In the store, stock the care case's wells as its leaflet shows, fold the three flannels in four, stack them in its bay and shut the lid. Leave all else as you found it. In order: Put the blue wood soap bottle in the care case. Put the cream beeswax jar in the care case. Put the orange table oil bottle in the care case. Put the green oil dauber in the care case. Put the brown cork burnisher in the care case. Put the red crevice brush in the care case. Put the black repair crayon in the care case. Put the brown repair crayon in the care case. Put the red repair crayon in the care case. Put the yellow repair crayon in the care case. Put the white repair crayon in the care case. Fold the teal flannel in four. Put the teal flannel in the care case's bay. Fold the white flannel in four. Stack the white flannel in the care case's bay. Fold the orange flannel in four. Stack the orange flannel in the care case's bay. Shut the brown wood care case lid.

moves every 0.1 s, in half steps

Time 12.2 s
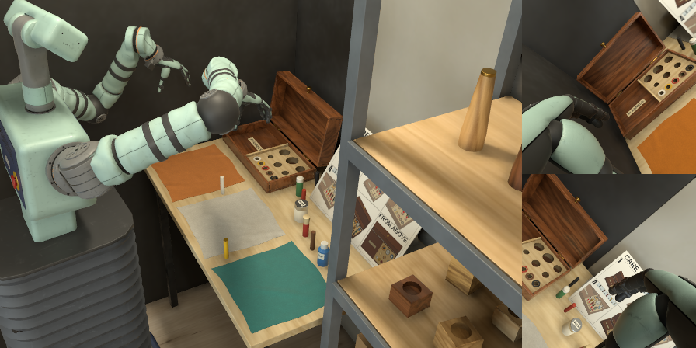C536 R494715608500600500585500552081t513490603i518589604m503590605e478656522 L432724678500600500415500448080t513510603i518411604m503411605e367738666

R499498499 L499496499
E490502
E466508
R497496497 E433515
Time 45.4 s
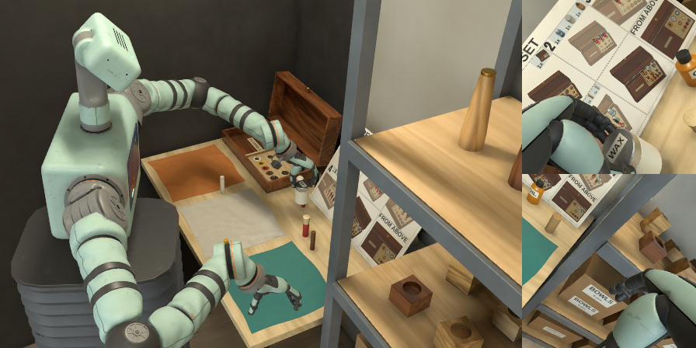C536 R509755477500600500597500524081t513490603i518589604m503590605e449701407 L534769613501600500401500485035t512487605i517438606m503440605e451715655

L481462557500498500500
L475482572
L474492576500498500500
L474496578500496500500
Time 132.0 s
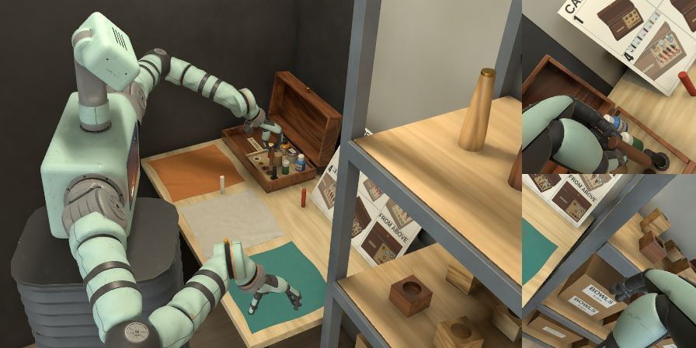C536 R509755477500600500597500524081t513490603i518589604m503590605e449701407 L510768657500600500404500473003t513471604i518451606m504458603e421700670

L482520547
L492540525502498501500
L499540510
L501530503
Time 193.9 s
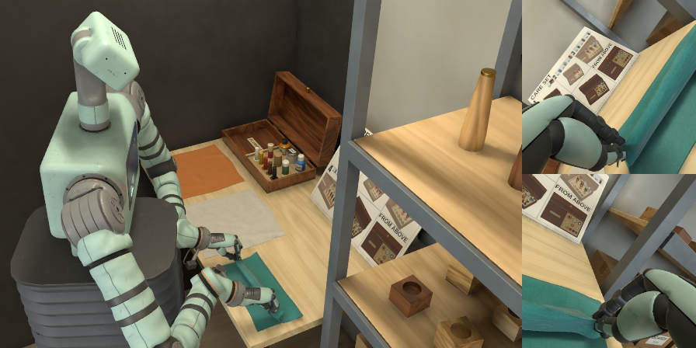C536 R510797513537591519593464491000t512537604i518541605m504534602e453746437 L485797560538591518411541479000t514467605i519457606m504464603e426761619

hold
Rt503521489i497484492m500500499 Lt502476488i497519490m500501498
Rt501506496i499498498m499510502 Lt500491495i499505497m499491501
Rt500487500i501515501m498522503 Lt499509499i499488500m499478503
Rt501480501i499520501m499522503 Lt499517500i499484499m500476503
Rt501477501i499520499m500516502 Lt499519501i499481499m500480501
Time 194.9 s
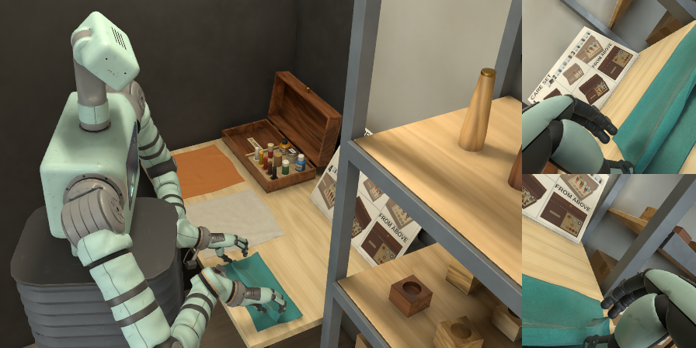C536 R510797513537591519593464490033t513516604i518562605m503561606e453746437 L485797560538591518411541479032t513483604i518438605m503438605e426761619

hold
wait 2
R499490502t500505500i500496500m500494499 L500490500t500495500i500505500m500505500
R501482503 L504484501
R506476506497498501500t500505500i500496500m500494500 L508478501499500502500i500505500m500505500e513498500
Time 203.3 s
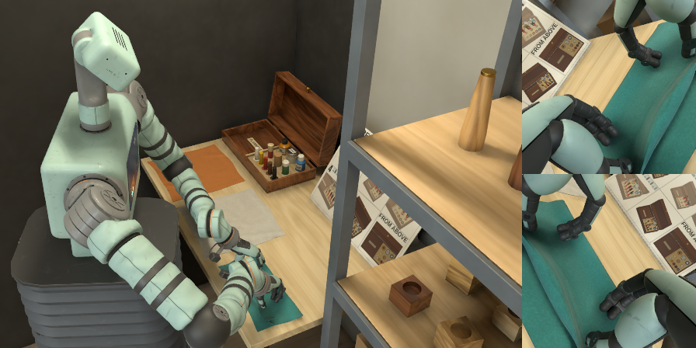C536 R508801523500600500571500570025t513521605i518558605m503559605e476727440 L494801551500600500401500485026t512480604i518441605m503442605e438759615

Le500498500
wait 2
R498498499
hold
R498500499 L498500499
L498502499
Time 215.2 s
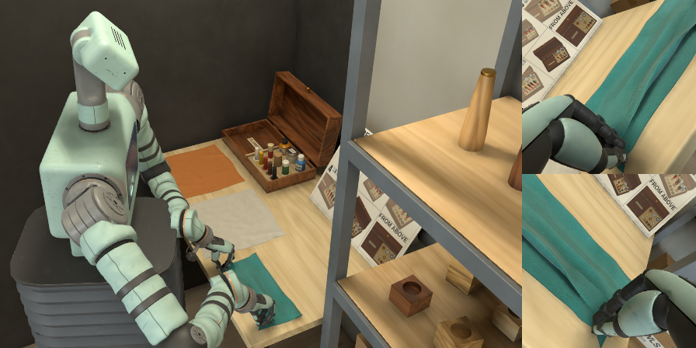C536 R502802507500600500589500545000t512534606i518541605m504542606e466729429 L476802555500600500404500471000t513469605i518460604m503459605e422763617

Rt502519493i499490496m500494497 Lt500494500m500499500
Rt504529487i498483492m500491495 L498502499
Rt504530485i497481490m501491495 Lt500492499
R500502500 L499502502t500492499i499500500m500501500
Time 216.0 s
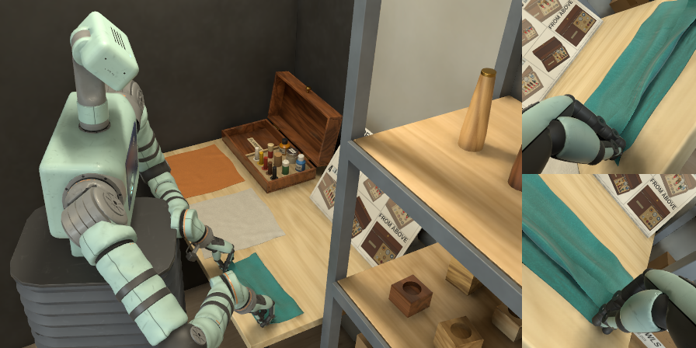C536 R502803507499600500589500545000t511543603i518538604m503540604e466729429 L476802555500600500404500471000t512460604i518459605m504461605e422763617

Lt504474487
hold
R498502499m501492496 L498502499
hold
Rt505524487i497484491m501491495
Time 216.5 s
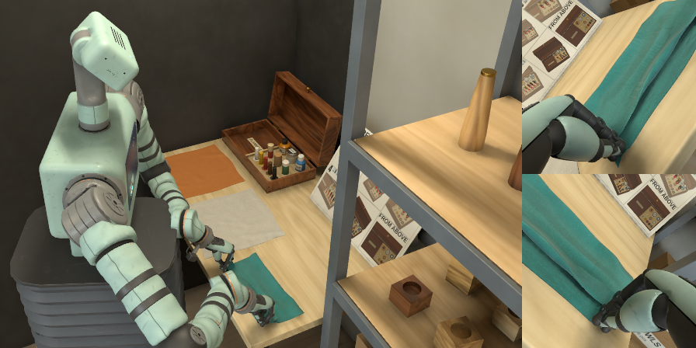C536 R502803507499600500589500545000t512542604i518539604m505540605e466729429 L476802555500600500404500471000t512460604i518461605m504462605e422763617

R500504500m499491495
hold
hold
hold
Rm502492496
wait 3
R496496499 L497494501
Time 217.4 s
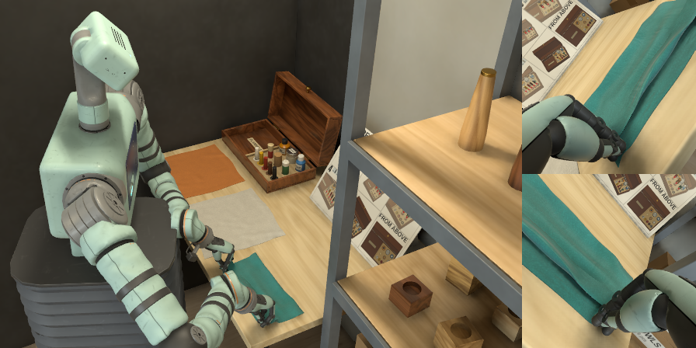C536 R503803507499600500589500545000t511543603i518537604m503539604e466729430 L476802555500600500404500471000t512460604i518461605m504462605e422763616

R496490499 L497488501
R498480499 L498480499
R498472499i497484491 L497472501
R497470501 L497470501
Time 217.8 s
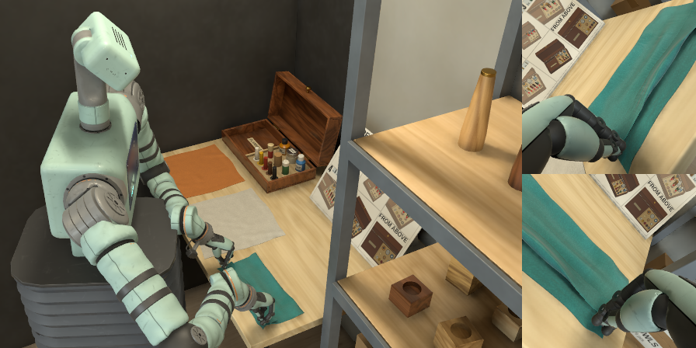C536 R502799506499600500589501545000t511545603i518538604m502539605e466727428 L476799555500600500404500472000t512460604i518461605m504462605e420763616

R499470502 L497472501t501502501i500498501m499496500
R500478500 L498478499t501503500
R500486500t502492502i500503501m501503501 L498486499
R497492501 L500492500
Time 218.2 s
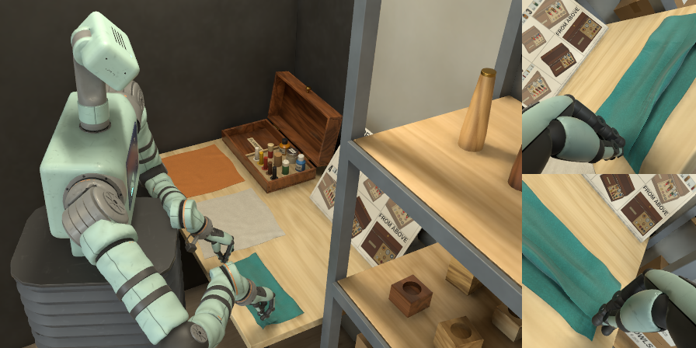C536 R502795506499600500589501545000t511545603i518539604m503539605e467725427 L475794555500600500404500472000t512462604i519456606m503460605e419764614

L499496502t501496498i499506498m500501500
Rt501497500i500499500m500501500 Lt501496499i499505498
Rt500496500i501500500 Lt501499499i499503499m500499500
Rt499494500i501501500 Lt501500500i500501500m500498501
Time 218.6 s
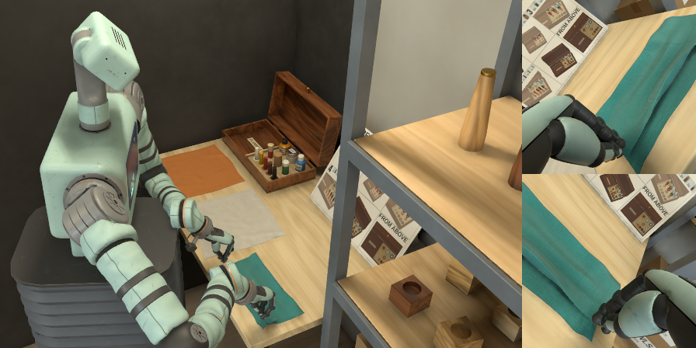C536 R502795506499600500589501545000t512543602i519540605m503540605e467725427 L476794555500600500404500472000t512462604i518458605m503460605e419764614

Ri501502501m500502501 Lt501501500
Rt499496501i501502501m500501501 Lt500499499
Rt498497501i501502501 Lm500499500
Rt498498500
Rt498497500i502502501 Lt500498499i500503499
Rt497496500
Rt497497500
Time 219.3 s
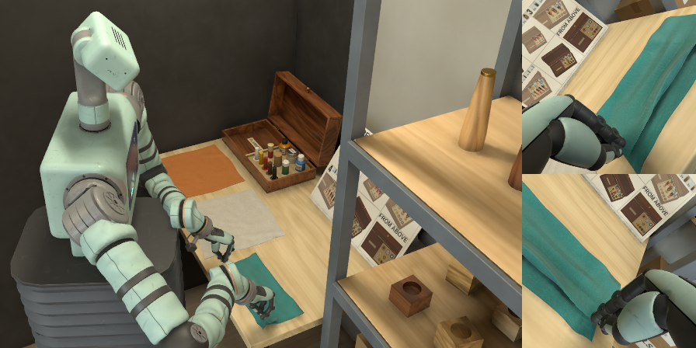C536 R502795506499600500589501545000t512542601i520540605m503539605e467725427 L476794555500600500404500471000t512462603i519457606m503459605e419764614

R501496503t497496500i502502501m499502501 L499498502t500499499i500502499
R512494508t496492501i502506502m499506501 L511496506500498500500t500504500i500497500m499495501
R523494514t496484502i503513503m499512502 L522494510500496500500t499512501i500490501m499488501e516498501
R531492519501498498500t496479502i501514503m499516502 L531494515500494500500t499517501i499483502m499487501e523498501
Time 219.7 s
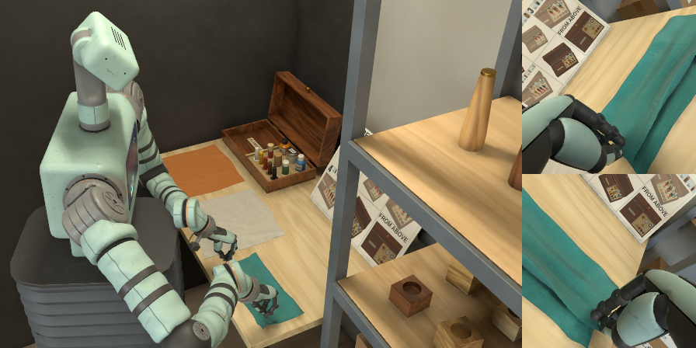C536 R505794508499600500589501545000t511537601i522545606m502544605e468725429 L478794556500600500405500470000t512465603i520455606m503455605e421764614

R537490523t498484501i499514501m500513500 L538492517500492500500t500514501i499488500m500488500e523496500
R540490526498498499500t501491501i499511501 L542492519501492498500
R542490527498498499500t502497501i499510500m501503499 L544492521501492498500t501503500
R543490527501498498500i499505499 L544492521500492500500t501500500m501499500
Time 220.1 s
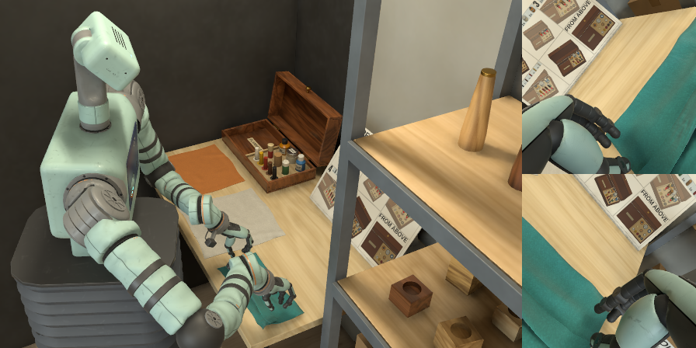C536 R514793513500600499588501547022t509521602i521554608m502556605e474724435 L488793560500600500407500464022t512479604i519443606m502443605e426763614

R544492526501498498500t502501501i499503498e530490531 L542494519500492500500
R537498521i498501498 L537500517501494498500i499500500
R530504519i499500498 L529506514501496498500i499501500e525492508
R521510513i499500499 L520510511e521490512
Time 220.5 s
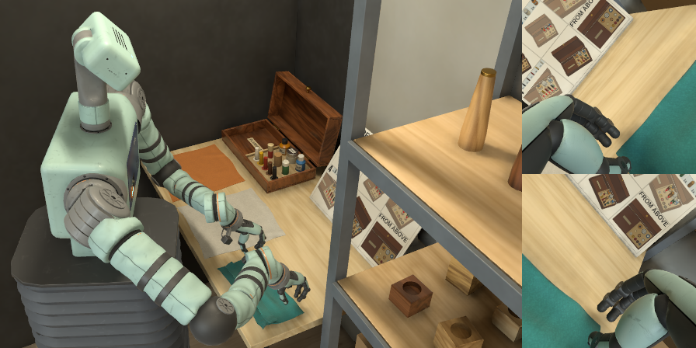C536 R523793518500600500588500548022t511522603i519557606m503556605e479723441 L496793564500600501408500460022t512478604i518443606m503443605e431762614

R510512508t501500501 L510510508
R503506503t501501501i499500500 L505504504
Ri499500500 L500500500
hold
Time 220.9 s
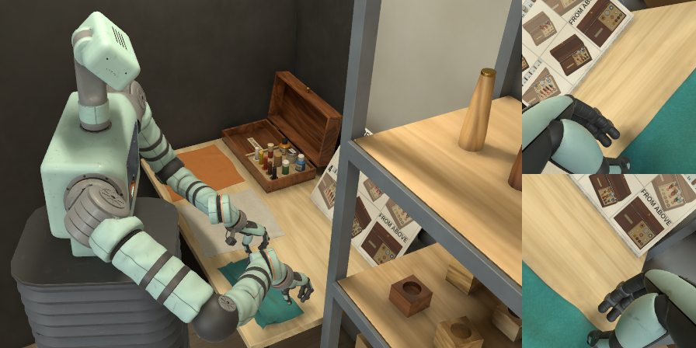C536 R525795519500600500588500548021t512523604i518556606m503556605e480724443 L498795565500600501408501460022t512478604i518444606m503443605e432761615

R498496499500498500500t501500500
hold
hold
R496504499 L496504499
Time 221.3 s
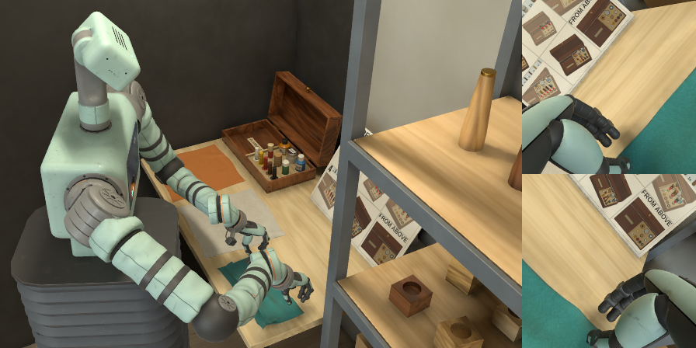C536 R525795519500600500588500548021t513522604i518556606m503556605e480724443 L498795565500600501408501460022t512478604i518444606m503443605e432761615

R494512498 L496512499
R494518498 L494518498497500501500
R494522498 L494520498
R494518498 L496516499
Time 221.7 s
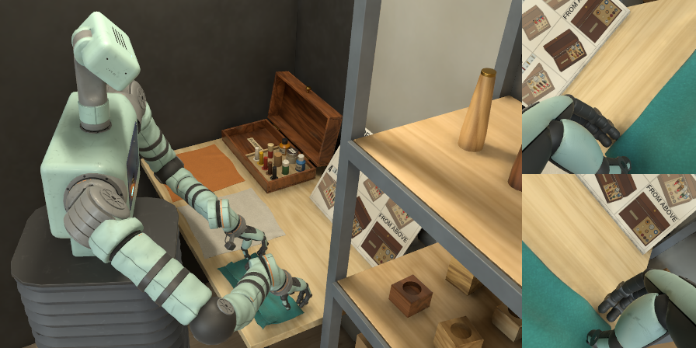C536 R524800519500600500588500548021t513522604i518556606m503556605e478727444 L497800564500600500409500460022t512478604i518444606m503443605e432761616

R494510498 L496510499
R496504501 L496504499
hold
hold
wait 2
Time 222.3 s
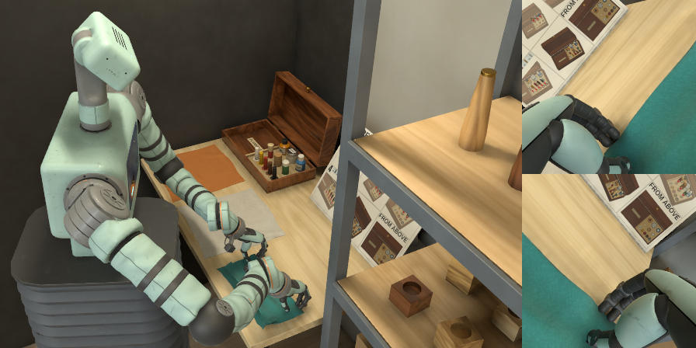C536 R524801519500600500588500548021t513522604i518556606m503556605e478728444 L497801564500600500408500460022t512478604i518444606m503443605e432761616

R498500499 L498500499
R498502499
R500502500
L499500502
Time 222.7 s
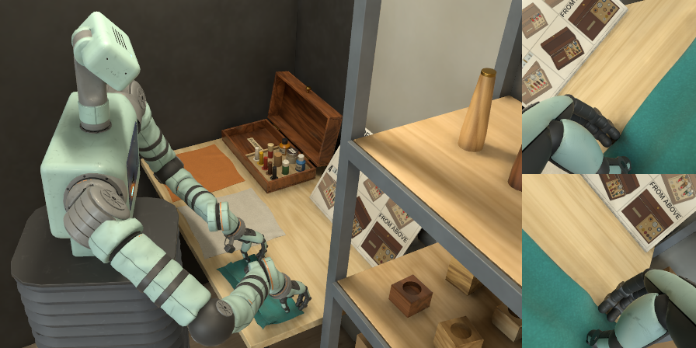C536 R524802518500600500588500548021t513522604i518556606m503556605e478728444 L497802564500600500408500460022t512478604i518444606m503443605e432761616

R497500501500502500500m501500500
hold
hold
Rt500502500i500496499m500498500 Lt500499501i500504500m500503500
R498500499t500505500i500494500m500496500 L498498499t500496501i500506500m500505500
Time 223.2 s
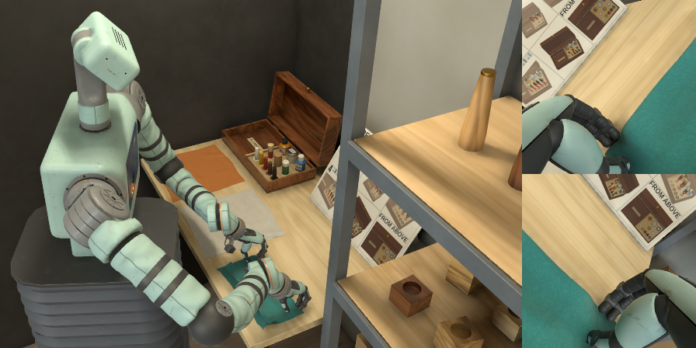C536 R524802519500600500588500548021t512522604i518556605m504556605e478728444 L497802564500600500408500460021t512478604i518444606m503444605e432761616

Rm500496500 L498500499i500507500m500505500
R498502499i500495500m500496500 Lt500494500i500507500m500505500
Rt500505500i500494500m500496500 L499500502t500493500i500507500m500505500
Ri500493499m500496500 L499502502i500507500m500505500
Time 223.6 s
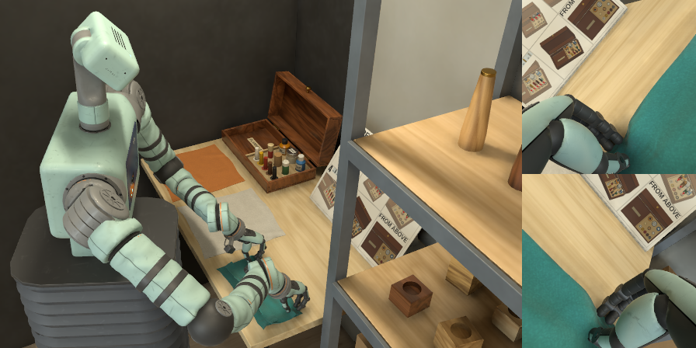C536 R524802518500600500588500548013t512525605i518550606m504551605e478728444 L497802564500600500408500460010t512474605i518452606m503450606e432761616

Rt500505500i500493499m500495500 Lt500493500i500508499m500506500
Rt500503500i500492499m500495500 Lt500491499i500508498m500506500
R500502500t501501499m500495500 Lt500493499m500506500
Ri500495499m500495500 Lt501496499m500506500
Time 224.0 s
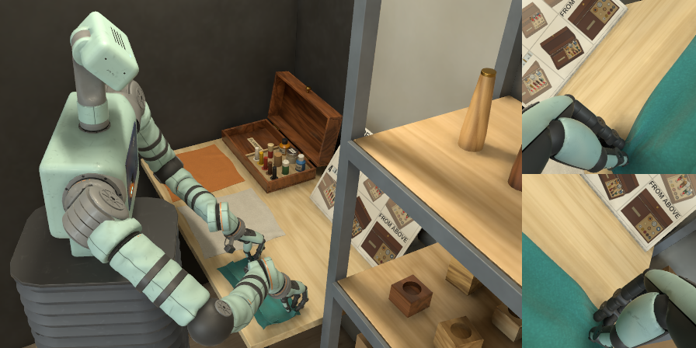C536 R524802519500600500588500548006t512527605i518543606m504547606e478728444 L497802564500600500408500460001t512471606i518459605m503455606e432761616

Ri500495498m500494499 Lm500507499
Rm500495500 Lt501489497i499504498m500503498
Rm500495500 Lt502479492i498510495m501505496
Rt501507499i499500500m500499499 Lt504470487i497515492m501507495
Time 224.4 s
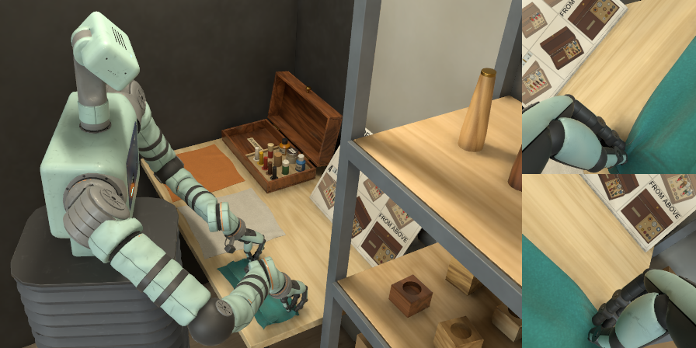C536 R524802519500600500588500548002t513525604i518538604m504542606e478728444 L497802564500600500408500460000t512468605i518462604m503458606e432761616

Rt502517495i499494497m500496497 Lt504470486i497515492m501509495
Rt503526490i498488494m500494496 Li496513493
Rt503525489i498486493m500493496
R498502499 Li497514492
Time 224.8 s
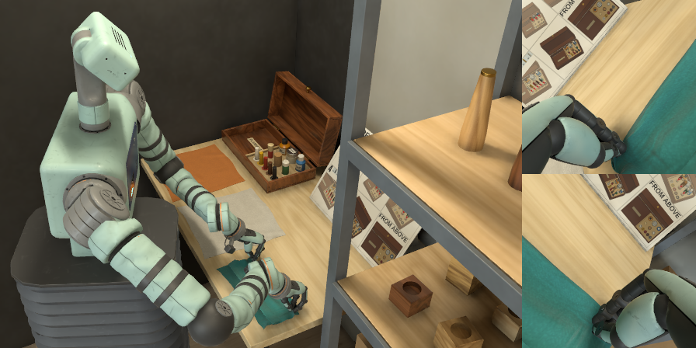C536 R524802519500600500588500548000t512533603i518538604m503540604e478729444 L497802564500600500408500460000t511461603i518464603m504457605e432761616

Ri498486492m501493496
Rt504523489i498485491m502492496 L498502499
hold
L497504501
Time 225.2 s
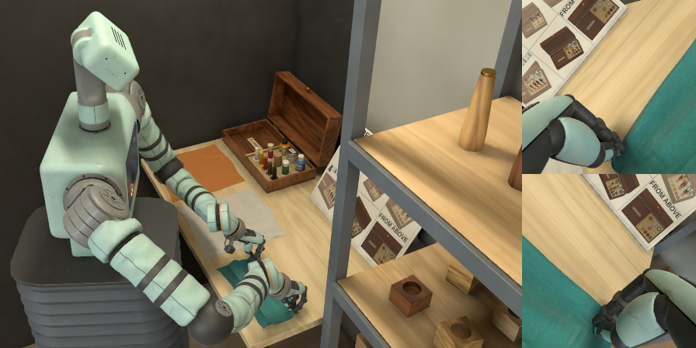C536 R524802519500600500588500548000t512533603i517537604m505540604e477729444 L497802564500600500408500460000t511461603i518464603m504457605e432761616

R498504499i498485492m499491496
L497502501
hold
R498502499
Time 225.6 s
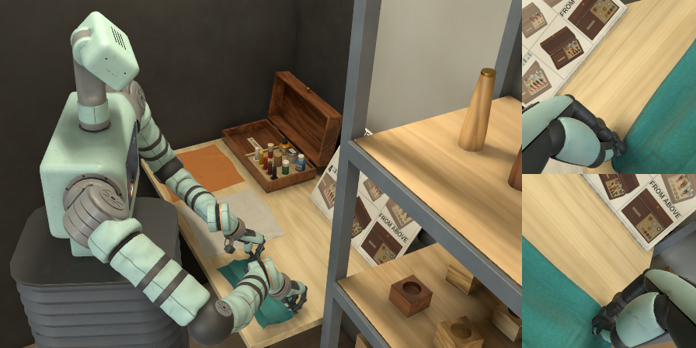C536 R524802519500600500588500548000t512532603i517536603m504540604e478729444 L497802564500600500408500460000t511461603i518464603m504457605e432761616

Rt504524489
hold
R498504499
hold
L500504500
hold
R499502497t504525488
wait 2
R496494499 L497494501
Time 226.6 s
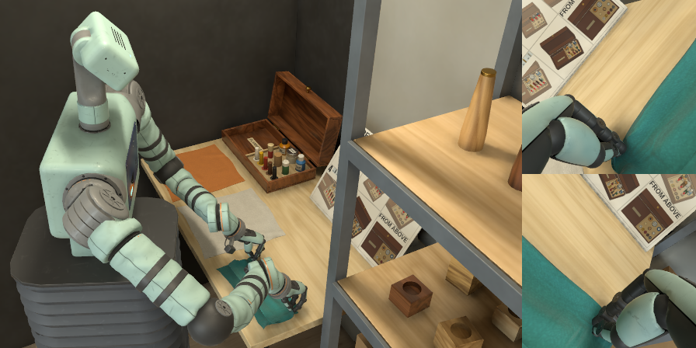C536 R524802519500600500588500548000t512532604i517536603m504540604e478729444 L497802564500600500408500460000t511461603i518464603m504458605e432761616

R497486497 L496486501
R497474497 L496474499
R494464498502498501500 L494466498
R494462500 L494462498
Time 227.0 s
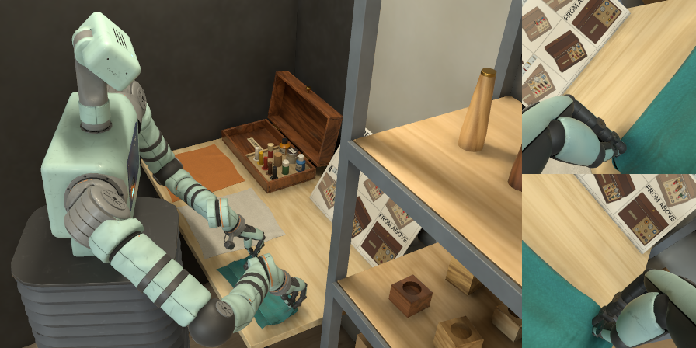C536 R523798518500600500588500548000t512532604i517536603m504539604e478726442 L497797564500600499408500460000t511461603i518464603m504457606e431762615

R494464500 L494464498
R496472499 L496472501
R498482499 L496482501e503500497
R497490501 L498490499
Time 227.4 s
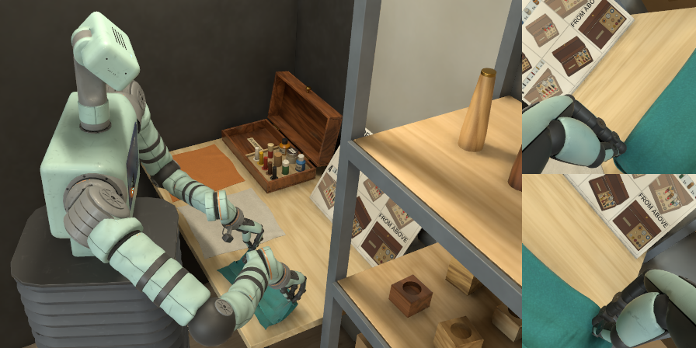C536 R523792518500600501588500548000t512532604i517536603m504539604e478723440 L496792564500600499408500460000t511461603i518464603m504457606e430762613

hold
hold
hold
R494486498 L494486498
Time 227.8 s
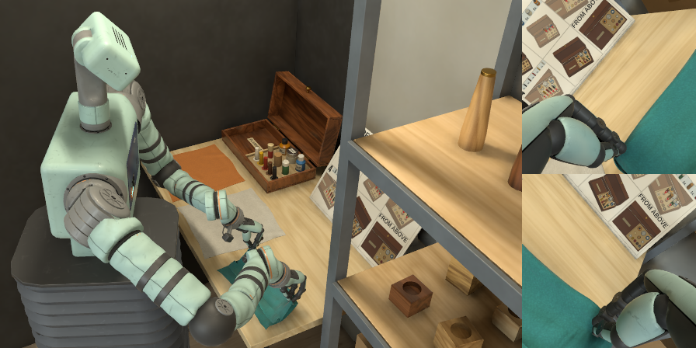C536 R522791518500600500588500548000t512532604i517536603m504539604e479723440 L496791564500600500408500460000t511461603i518464603m504457606e430762613

R489472494 L489474496
R485462493 L487466495
R481458494 L484458492
R480454491e502472482 L482454492
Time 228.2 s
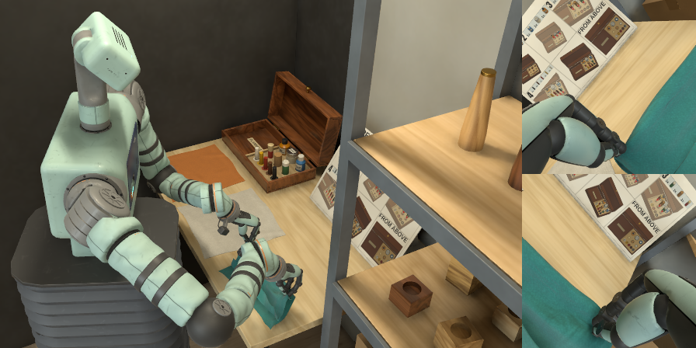C536 R519783516500600501588500548000t512532604i517536603m504539604e478720437 L493783562500600499408500460000t511461603i518464603m504457606e428764609

R478452490498500499500e502468482 L480454491e489508469
R474454489 L476456490e487506464
R470456488 L472458488e482508460
R467458485 L468460487e479508457
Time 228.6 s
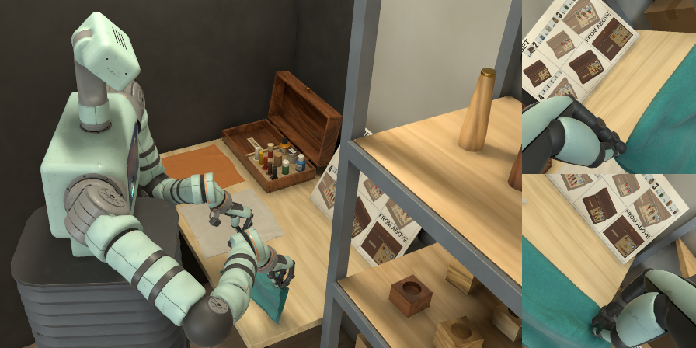C536 R514774513500600500588500548000t512532604i517536603m504539604e478713432 L488774560500600499408500460000t511461603i518464603m504457606e424765601

R463462483 L465464484e477506456
R460466482 L463466483e475504456
R460470480 L463468483e472502457
R464474481 L465472486e477500463
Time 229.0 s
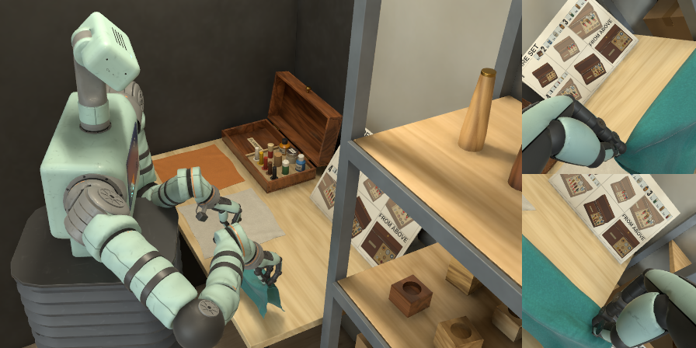C536 R505767509501600500588500548000t512532604i517536603m504539604e474709426 L480767556500600499408500460000t511461603i518464603m504457606e418767592

R469476485 L468476487e482498471
R476480490 L476482490e490498480
R483484494 L483486494e494498485
R490492499 L491492497e497500490
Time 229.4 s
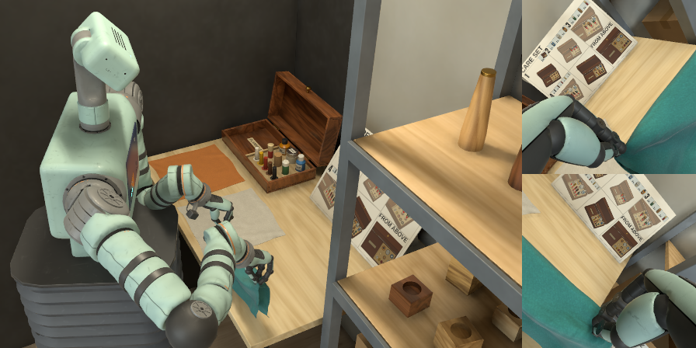C536 R501764506500600500588500548000t512532604i517536603m504539604e472706423 L476764554500600500408500460000t511461603i518464603m504457606e415766587

Le499500496
hold
L499498504
hold
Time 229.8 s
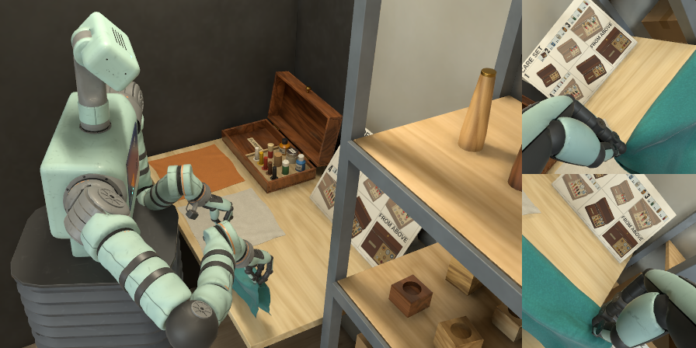C536 R501764507500600500588500548000t512532604i517536603m504539604e472706422 L476764554500600500408500460000t511461603i518464603m504457606e415766587

hold
hold
hold
hold
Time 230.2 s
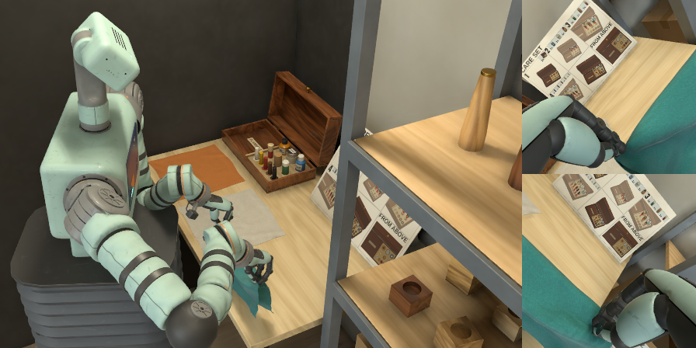C536 R501764507500600500588500548000t512532604i517536603m504539604e472706423 L476764554500600500408500460000t511461603i518464603m504457606e415766587

hold
hold
hold
hold
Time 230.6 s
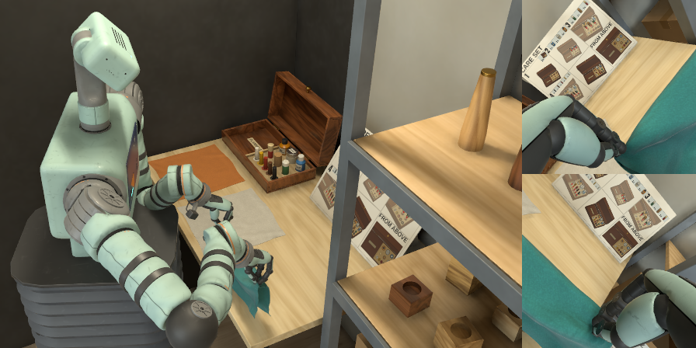C536 R501764507500600500588500548000t512532604i517536603m504539604e472706423 L476764554500600500408500460000t511461603i518464603m504457606e415766587

hold
hold
hold
hold
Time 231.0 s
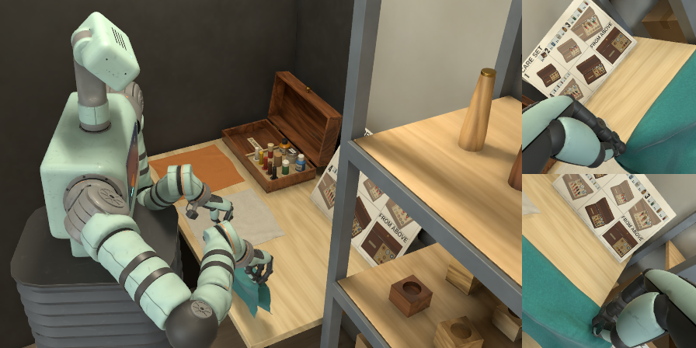C536 R501764507500600500588500548000t512532604i517536603m504539604e472706423 L476764554500600500408500460000t511461603i518464603m504457606e415766587

hold
hold
hold
hold
hold
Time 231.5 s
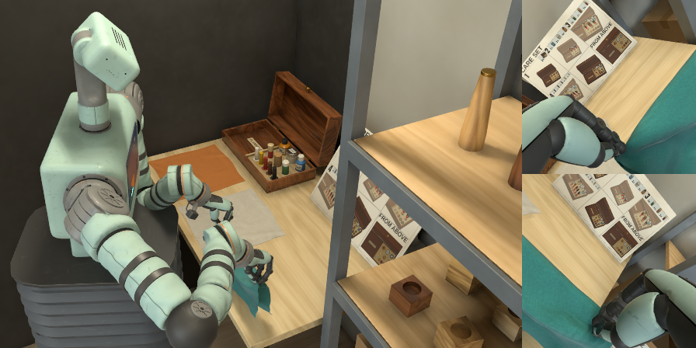C536 R501764507500600500588500548000t512532604i517536603m504539604e472706423 L476764554500600500408500460000t511461603i518464603m504457606e415766587

hold
hold
R497506501 L498508506
R497516503 L497518508
R498526506 L499524510
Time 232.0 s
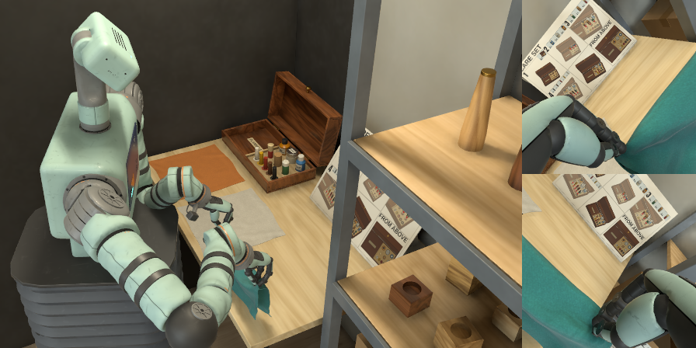C536 R501766507500600500588500548000t512532604i517536603m504539604e472707423 L476766554500600500408500460000t511461603i518464603m504457606e415767590

R502532507 L502530513501500498500
R508532509 L509532516e516498548
R513530511 L516530516e522496546
R521528513 L520528515e524494540
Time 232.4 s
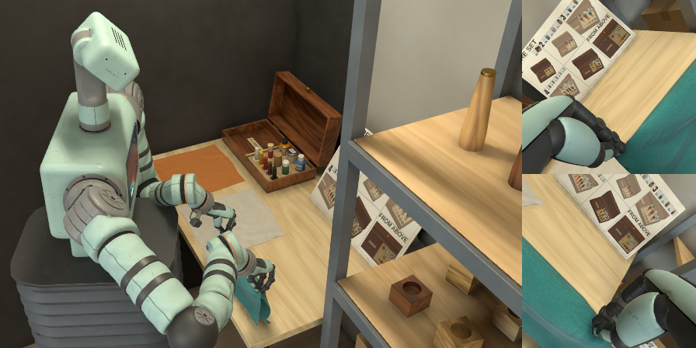C536 R503773508500600500588500548000t512532604i517536603m504539604e472712425 L478773557500600500409501460000t511461603i518464603m504457606e418767600

R525524515 L524526517e526492536
R526522515 L526524517e526492534
R526522515 L526522515500500500500e527490532
R526522515 L526522515e527488532
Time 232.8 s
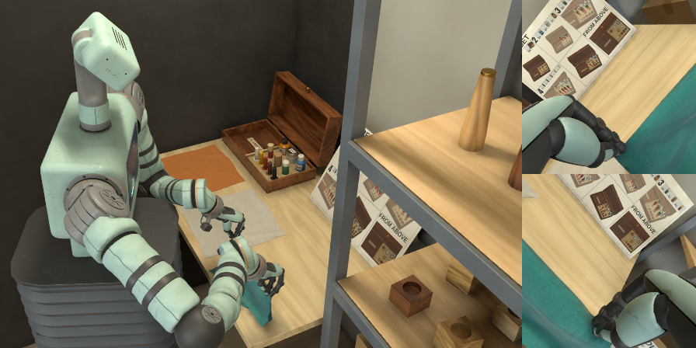C536 R509779511500600500588500548000t512532604i517536603m504539604e474716429 L484779560500600501409500460000t511461603i518464603m504457606e423765607

R526522515 L526524515e525488532
R525524515 L526524515e526488530
R525524513 L525524515e524488529
R525524513 L525524515e523488527
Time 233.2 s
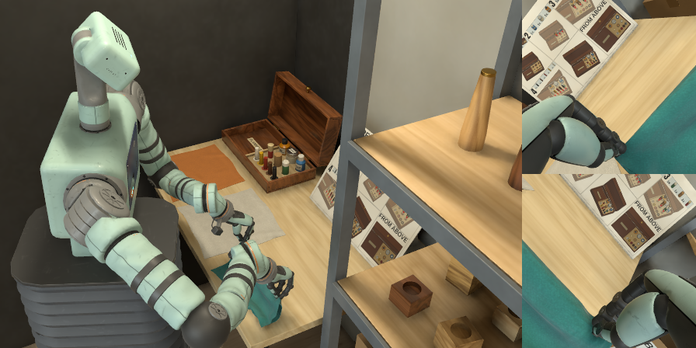C536 R515785514500600500588500548000t512532604i517536603m504539604e477719434 L490785564500600501409500459000t511461603i518464603m504457606e429762614

R523524514 L525526515e521488524
R523524514 L525526515e522486522
R525526513 L523526514e521486520
R523526512 L523526514e521488518
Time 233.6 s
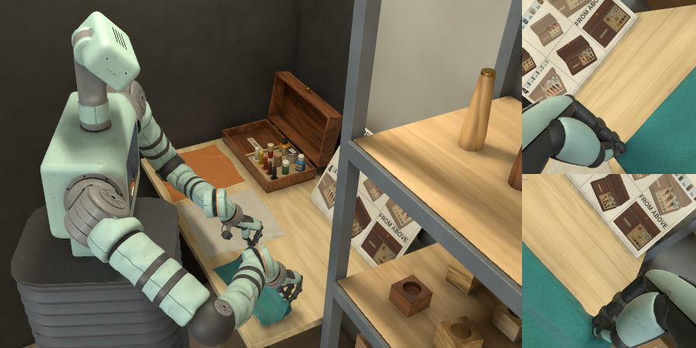C536 R521792517500600500588500548000t512532604i517536603m504539604e478723440 L496792567500600501409500459000t511460603i518464603m504457606e433760619

R521526513 L521526512e520488515
R518526510 L518524510
R515522507 L514522509
R509518505 L510518508
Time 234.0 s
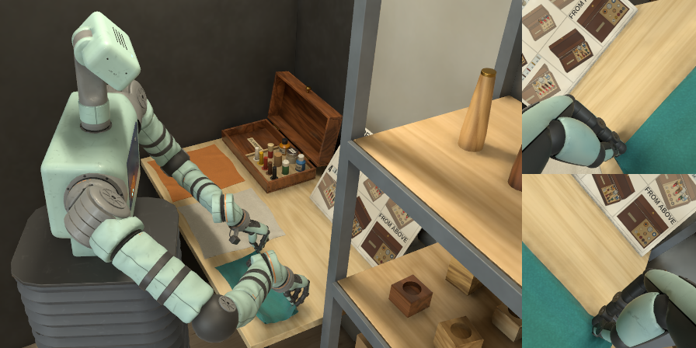C536 R525798520500600500588500548000t512532604i517536603m504539604e479726444 L501798569500600500409500459000t511460603i518464603m504457606e436757621

R505512504 L507512504
R501504503
L499500502
hold
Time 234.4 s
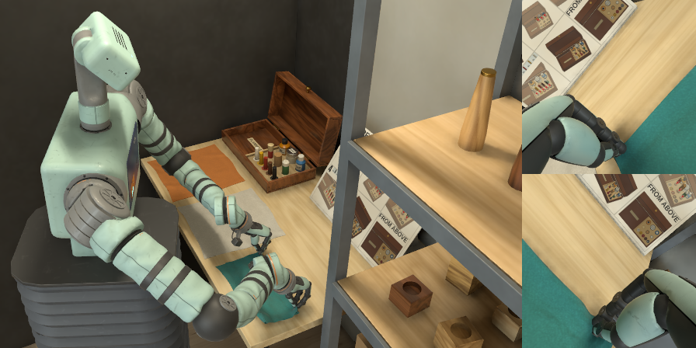C536 R526800520500600500588500548000t512532604i517536603m504539604e479727446 L502800570500600500409501459000t511460603i518464603m504457606e437757622

Lm500510494
hold
hold
L498496499
L499496497
